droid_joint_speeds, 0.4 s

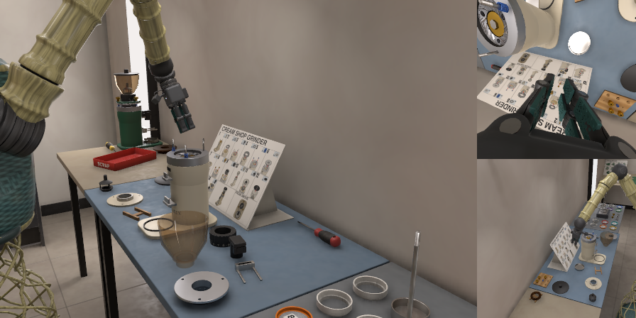R joints 150 14 24 114 -59 -58 82, 686 -205 292, 12 -36 -92, 47 84 -27, 20. Torso joints 605. Base. Camera -394 -1315 594, 75 60 -27, 62 -78 -1

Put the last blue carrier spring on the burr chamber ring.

[-0.50, 0.08, 0.31, -0.48, -0.01, -0.09, -1.08, 0.82, 0.000, 0.000, 0.000, 0.000]
